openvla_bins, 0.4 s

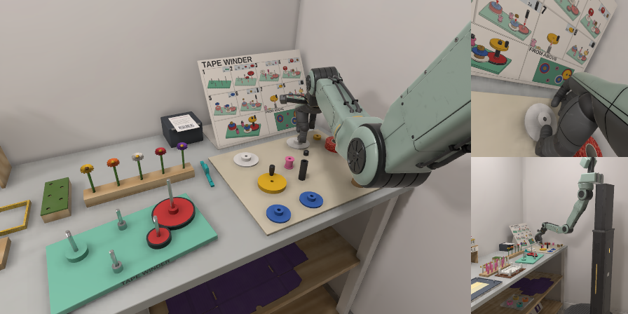R 222 -70 937, 0 84 54, 11 -53 84, 25, tips 22 25 129, 22 87 130, 8 53 89, -13 49 79. Base. Camera 483, 0 -84 -54

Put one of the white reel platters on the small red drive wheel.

128 144 138 128 128 128 50 129 129 128 128 126 128 128 128 129 128 128 128 128 128 128
